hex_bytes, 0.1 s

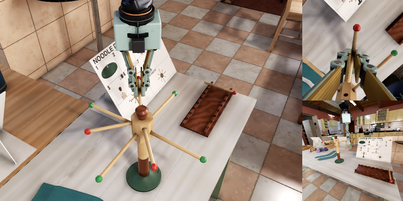R -36 579 692, 0 100 1, 100 0 8, 8. Camera 856, 0 67 74, 100 0 0

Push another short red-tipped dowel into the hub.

7BE7DC7E681680D79DFF9
